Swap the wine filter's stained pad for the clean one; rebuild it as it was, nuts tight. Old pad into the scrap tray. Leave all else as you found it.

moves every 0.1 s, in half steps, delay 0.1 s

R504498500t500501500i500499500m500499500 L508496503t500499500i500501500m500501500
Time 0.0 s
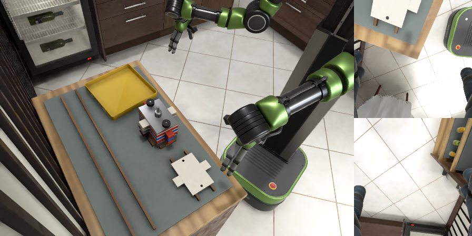C553 R522707528500600500434500425126t500425646i512574647m488574647e594644493 L563674352500600500566500575126t500575645i512426647m488426647e626590375

R507494489500494500500t500509500i500491500m500491500 L508500499500508502500t500491500i500509500m500509500
R513486473502486500500t500512500i500488500m500488500 L511504495498518502500t500488500i500512500m500512500
R520476446502472498500t500511500i500489500m500489500 L514510487495536505500t500489500i500511500m500511500
R525466420502460498500t500510499i500490499m500490499 L516516482495556507500t500489500i500511500m500511500
R532460399502450498500t500511500i500489500m500489500 L519522478495572507500t500489500i500511500m500511500
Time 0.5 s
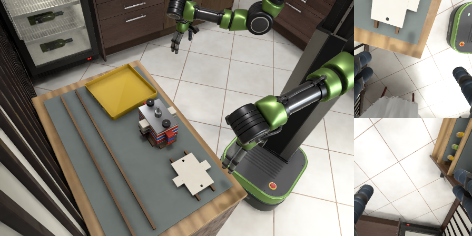C553 R524705523501600501440501420106t500437646i512561647m488561647e597645492 L564675350498600499574502567107t500563646i512439647m488439647e626590375

R536454385502442498500t500511500i500489500m500489500 L517522474493586507500t500489500i500511500m500511500
R541450378500438498500t500512500i500488500m500488500 L515520472493592507500t500489500i500511500m500511500
R543446376500436500500t500511500i500489500m500489500 L513520471493596507500t500489500i500511500m500511500
R545444376498436500500t500511500i500489500m500489500 L511516471493596505500t500489500i500511500m500511500
R549442377498436502500t500511500i500488500m500488500 L513514475493596505500t500489500i500511500m500511500
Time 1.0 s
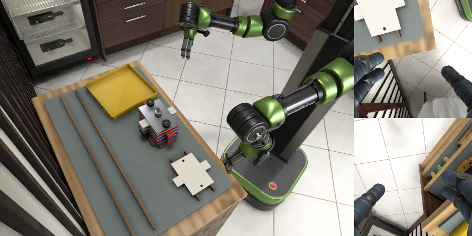C553 R530696501501600503475503403072t500454646i512544647m488544647e611647486 L565679345492600498598508517074t500546646i512455647m488455647e628598378

R550440379496436504500t500512500i500488500m500488500 L516510482492594503500t500489500i500512500m500512500
R552438381494436503500t500504500i500498500m500498500 L523504491492592503500i500507500m500507500
R552434381491436505500t500511498i500492499m500492499 L532494502491590505500t500490498i500508499m500508499
R552432383491436505500t500504500i500495500m500495500 L541484513491590505500t500496500i500504500m500504500
R554432385491436505500t500511498i500491499m500491499 L550472524491590505500t500491498i500508499m500508499
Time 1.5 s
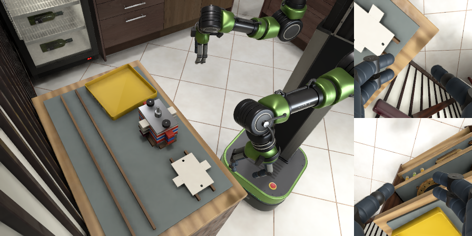C553 R539685477498600500518500402047t500468645i512532647m488532647e623648487 L568681342488599500589511456046t500531645i512468647m488468647e637613384

R554432385489436505500t500522493i500482495m500482495 L557462533491592505500t500480494i500516496m500516496
R554432385489436505500t500499500i500499500m500499500 L561452543491594507500t500495499i500504499m500504499
R552430385489436505500i500504501m500504501 L564444552491596507500t500506502i500496501m500496501
R552430385489436505500 L564438558491598507500
R552432385489436505500 L559432563491598505500
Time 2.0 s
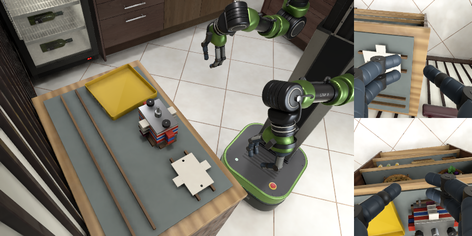C553 R549672455496600493557497418035t500473644i512526646m488526646e627647491 L578673349484599503546510412033t500525644i512474646m488474646e656632394

R552434385490436503500t500498501 L553430567493598505500
R554434384490436503500i500501500m500501500 L548428568493598505500
R554434384492436503500 L542428571493598505500t500501500
R554434384493436505500 L538426573493598505500
R554436384493436505500 L533428576493598505500
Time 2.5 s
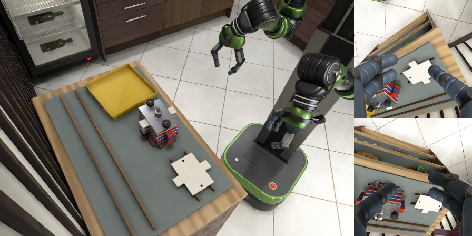C553 R558659432498599486586495449041t500470646i512529646m488529646e623648489 L588660362484598509483506402041t500530646i512471647m488471647e671641401

R556436384493438505500 L529428576495598505500
R555438390495440505500 L527432576496596504500
R555438396497444506500 L526436572496592504500
R549446409497452506500 L525444561496580504500
R541454424497460506500 L522454551498566504500
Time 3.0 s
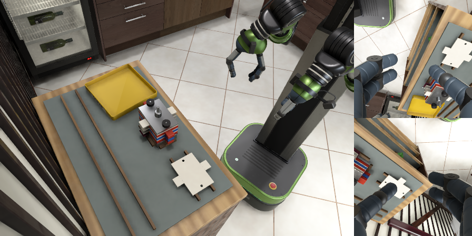C553 R568647410500599483599498488041t500470646i512529646m488529646e616647478 L593647377489598514428502431042t500530646i512471647m488471647e677643404

R530468447498472504500 L516468536498546502500
L512482521500528500500
R509490489
hold
L502498502
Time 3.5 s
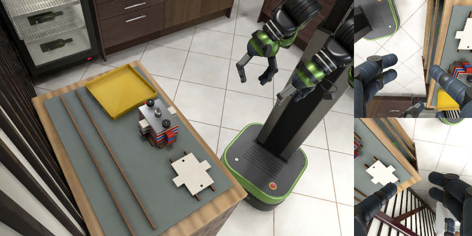C553 R573642402501598483600500503041t500470646i512529646m488529646e614646471 L595642382492599515412500452042t500530646i512471647m488471647e677643404

hold
hold
hold
hold
R504498502 L504498502
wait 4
B503498498
B510494493
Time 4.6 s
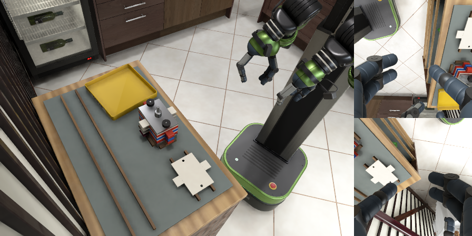C553 R573642402501598482600500503041t500470646i512529646m488529646e614646470 L596642382492599515412500452042t500530646i512471647m488471647e677643404

B520487487
B530481480
B539475474
B547470469
B552466466
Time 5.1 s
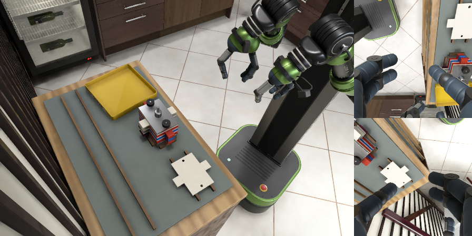C553 R554642404499598482600500496041t500470646i512529646m488529646e601646470 L576642383493598516409500458042t500530646i512471647m488471647e660643400

B555464463
B555464462
B554464463
B551466465
B546469468
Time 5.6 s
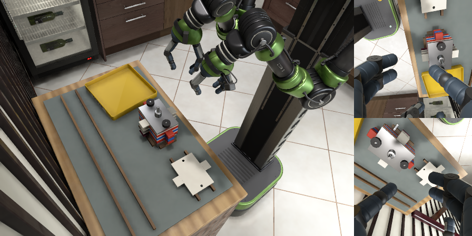C553 R513642413497598483599500483041t500470646i512529646m488529646e570646472 L532642389495598517405501470042t500530646i512471647m488471647e620643395

B540474473
B532480478
B523486484
B512492491
hold
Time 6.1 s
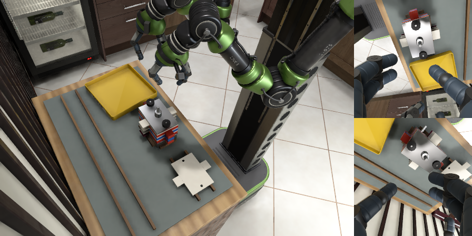C553 R489642421496598483597499475041t500470646i512529646m488529646e549646476 L505642396497599517402501478042t500530646i512471647m488471647e592644395

hold
hold
hold
hold
hold
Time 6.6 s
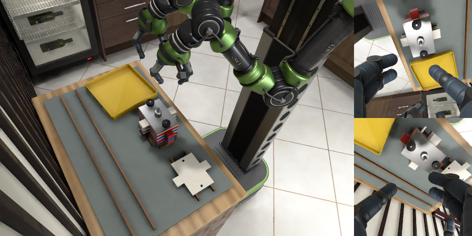C553 R491642421496598483597500475041t500470646i512529646m488529646e548646476 L507642396497599517402500478042t500530646i512471647m488471647e590643395

hold
hold
hold
hold
hold
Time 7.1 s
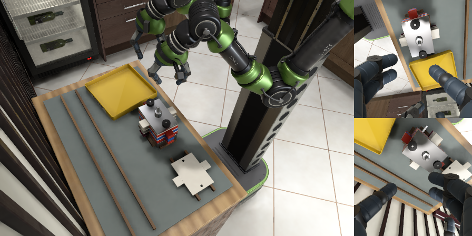C553 R490642422496598483597500475041t500470646i512529646m488529646e548646476 L506642396497599517402500478042t500530646i512471647m488471647e590643395

hold
hold
hold
R504502500 L502502502
R504510500e500512500 L504510502e500512500
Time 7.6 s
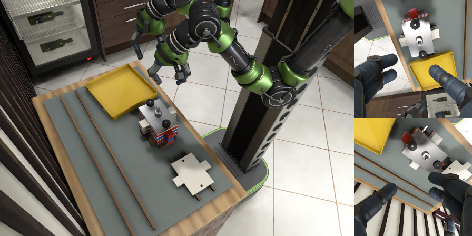C553 R489642421496598483597500475041t500470646i512529646m488529646e548646476 L506642396497599517402501478042t500530646i512471647m488471647e590643395

R504524500e498526500 L504526500e498526500
R502542502e498542500 L504542500e500544500
R502558500e502554502 L502558500e502554500
R502568500e505560507 L502568500e506560501
R502568500e504560504 L502568500e506560501
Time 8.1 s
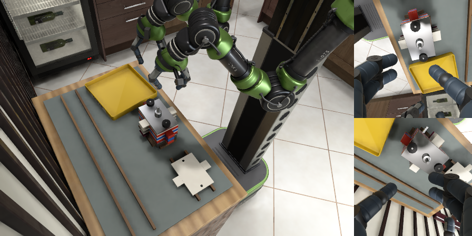C553 R490649421496598483597500475041t500470646i512529646m488529646e548651476 L506649396497599517402500478042t500530646i512471647m488471647e591649395

R502562500e502560502 L504562500e504560500
R502558502e500558500 L504558500e500558500
R502558502e500558500 L502556500e498558500
R502558502e500558500 L502558500e498558500
R502556500e498558498 L502556500e498558500
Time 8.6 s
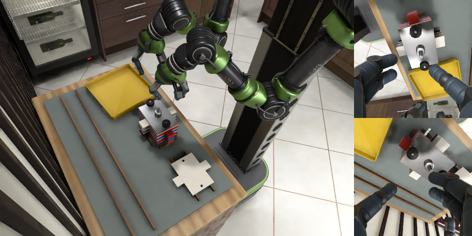C553 R490661422496598483597500475041t500470646i512529646m488529646e549663477 L506661396497599517402500478042t500530646i512471647m488471647e591660395

R502554500e498558498 L502556502e498558500
R502554500e498558498 L502554502e498558500
R504556500e498558498 L502556502e498558500
R504558500e498558498 L502556500e498558500
R502554500e496558496 L502554500e496558500
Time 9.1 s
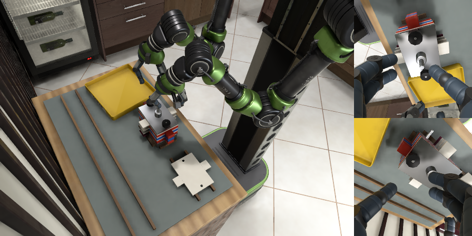C553 R490672421496598483597500475041t500470646i512529646m488529646e549674477 L506672396497599517402500478042t500530646i512471647m488471647e591671395

R502542500e493556491 L502544500e490554499
R502526500e493540491 L502528500e490538499
hold
hold
hold
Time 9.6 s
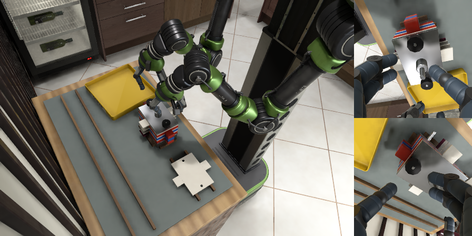C553 R490679421496598483597500475041t500470646i512529646m488529646e548683476 L506679396497599517402501478042t500530646i512471647m488471647e590680395

hold
R502510500 L502508500
R502520498 L502520498500498500500
R500540496 L501542494500496500500
R501558494500498500500 L501560490
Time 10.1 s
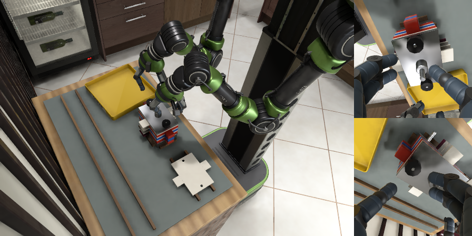C553 R490681421496598483597500475041t500470646i512529646m488529646e549683476 L506681396497599517402500478042t500530646i512471647m488471647e591681395

R503572494 L501572490500496502500
R502574496 L501574494
R502562498 L502564498
R502546500 L502548500
R502528500 L502528500
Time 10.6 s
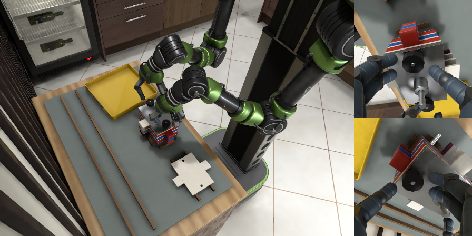C553 R490693420496599483597500476041t500470646i512529646m488529646e553684482 L506693395496598517403500476042t500530646i512471647m488471647e598683395

L502514500
hold
hold
hold
Rt500505500i500496500m500496500 Lt500496500i500504500m500504500
Rt500512500i500489500m500489500 Lt500488500i500512500m500512500
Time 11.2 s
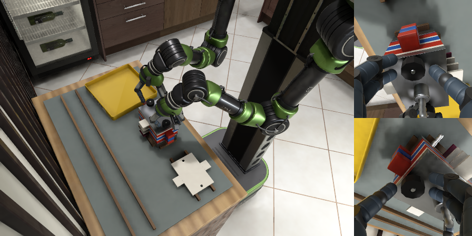C553 R490696420496598483597500476041t500470646i512529646m488529646e555685484 L506696395496598517403500476042t500530646i512471647m488471647e601683395

Rt500509498i500494499m500494499 Lt500491498i500506499m500506499
Rt500503500i500498500m500498500 Lt500498500i500502500m500502500
Rt500500499i500496500m500496500 Lt500497499i500502500m500502500
Rt500513496i500491498m500491498 Lt500484495i500512497m500512497
Rt500523491i500484495m500484495 Lt500472487i500522492m500522492
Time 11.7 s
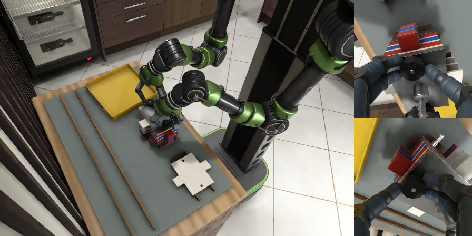C553 R490696420496598483597500476027t500477645i512521646m488521646e555685484 L506696395496598517403500476027t500523645i512479646m488479646e601683395

Rt500527488i500482493m500482493 Lt500466482i500526489m500525489
Rt500529486i500480492m500480492 L504498500500498500500t500468483i500524489m500523490
R504498500500492500500t500530485i500478491m500478491 L504498500500492500500t500469484
R504498500500484502500m500477490 L504496498500482500500t500470485i500524490
R504498500500466502500m500478490 L504496498500466500500
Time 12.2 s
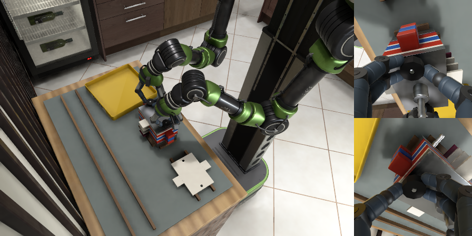C553 R489696420497598483598500478021t500480644i512519646m488519646e555685484 L505696395496598517403500474022t500520644i512481646m488482646e601683395

R502498500500452502500 L506496501500450500500
R502498500500432500500t500529486m500479491 L506496501500430502500
R502498500500418500500 L506496503500418502500
R502498500500412502500 L504496502500412502500
R502498500500416502500 L504496502500416502500
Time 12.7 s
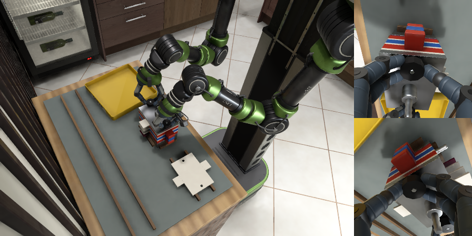C553 R489696420503599483599499515021t500480644i512519646m488518646e556685486 L506696395490598514420500440022t500521644i512481646m488482646e601683396

R502498500498432502500 L504496502498432502500
R502498502498452502500 L504496502498452500500
R502498502498472502500 L502496500500472500500
L502496500500486500500
hold
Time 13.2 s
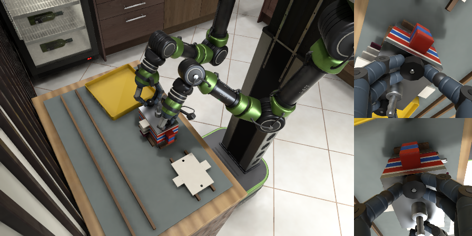C553 R489696420509598485587500550021t500480644i512519646m488518646e556685487 L506696395485598509447500415022t500520644i512481646m488482646e599683398

hold
R504498502500498500500
hold
hold
hold
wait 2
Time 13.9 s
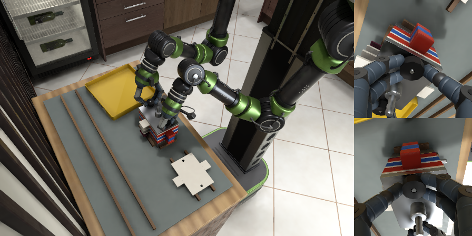C553 R489696420509598485586500552021t500480644i512518646m488518646e556685487 L506696395485599509449500414022t500520644i512481646m488482646e599683398

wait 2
R504496502t500515494i500489496m500489496 L504494502t500484494i500513496m500512496
Rt500499500i500499500m500499500 Lt500501500i500501500m500501500
Rt500499500i500501500m500501500 L504492502t500501500i500499500m500499500
R504494502t500498500i500503500m500503500 L500492500t500502500i500497500m500498500
R515498508500504500500t500498500i500504500m500504500 L493496487t500502500i500496500m500496500
R527500511500506500500t500498500i500504500m500504500 L484498480t500502500i500496500
R537502494500508500500t500499499 L469502488
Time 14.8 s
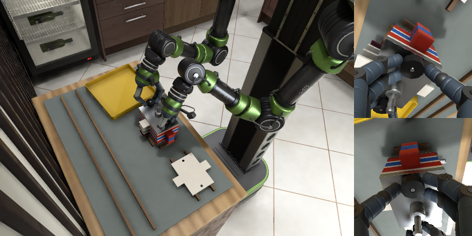C553 R490696420509598485586500551029t500475645i512521646m488521646e556685487 L506695395485598509449500414029t500524645i512477647m488478647e598683398

R536500470 L461500509t500500499m500500499
R507500455500502500500 L475502537i500505499m500502499
R473500457t500509498 L506500551i500509498
R441500503t500506499 L555502527i500509498
R437498555t500501500i500502500m500502500 L586500486t500501500i500502499m500498500
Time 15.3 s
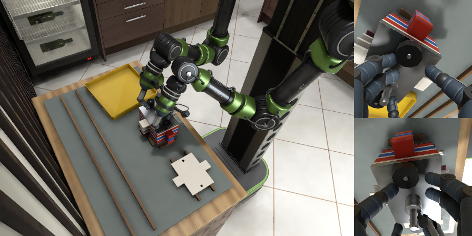C553 R493696416508598485587500549033t500473644i512524646m488524646e555685486 L501696397485599509449500414033t500525644i512473646m488476646e594682399

R472498581t500499501 L567500447t500501501i500499501
R518498569t500498501i500493499 L526500437i500498501
R553500510i500497500m500494499 L461500471
R562500451i500499500m500498500 L422498515t500500501i500499500
R527498423t500499500i500501500 L436498551t500501500m500501500
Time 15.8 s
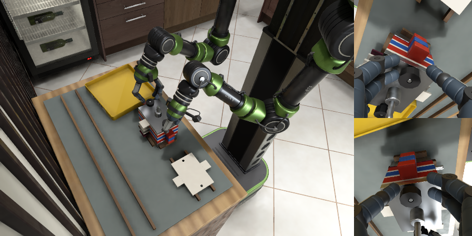C553 R489696425508598484587500549035t500474645i512526646m488527646e558685489 L509696391485598509449500414036t500526645i512474646m488472646e601683397

R486500432t500504500 L481500562t500501500m500505500
R451500490t500505500 L543500529m500502500
R442498552t500501500m500501500 L584498488
R477496580 L568498450m500499500
R520496569i500492499 L523498438
